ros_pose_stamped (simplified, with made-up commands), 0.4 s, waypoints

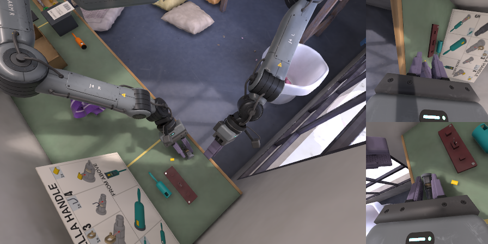R 525 147 37, 61 42 -67, 38 -90 -21, 25. L 556 231 97, 46 -60 -66, 30 -59 75, 27. Base. Camera 680 122 779, -35 4 -94, 14 99 -1
right_pose: {position: {x: 0.5249, y: 0.1474, z: 0.0373}, orientation: {x: -0.904, y: -0.139, z: -0.364, w: 0.175}}
right_gripper: {position: 0.0252}
left_pose: {position: {x: 0.5565, y: 0.2306, z: 0.0970}, orientation: {x: 0.878, y: 0.241, z: 0.158, w: 0.383}}
left_gripper: {position: 0.0272}
base: {forward: 0.0000, left: 0.0000, turn_left: 0.000}

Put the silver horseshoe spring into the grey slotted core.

right_pose: {position: {x: 0.5192, y: 0.1431, z: 0.0573}, orientation: {x: -0.904, y: -0.139, z: -0.363, w: 0.175}}
right_gripper: {position: 0.0212}
left_pose: {position: {x: 0.5642, y: 0.2143, z: 0.0970}, orientation: {x: 0.900, y: 0.161, z: 0.177, w: 0.364}}
left_gripper: {position: 0.0302}
